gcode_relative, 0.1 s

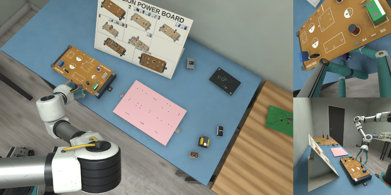R 444 -387 18, 64 -3 -77, -77 3 -64, 52, tips 0 54 154, 19 11 199, -19 11 199. Base. Camera 21 -687 983, 34 -3 -94, -2 -100 3

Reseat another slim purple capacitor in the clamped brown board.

G91 G1 X0.0 Y0.0 Z0.0 A0.0 B0.0 C0.0 S49.9
M100 (index) -2.7 -1.4 0.0
M100 (middle) 3.1 -2.4 0.0
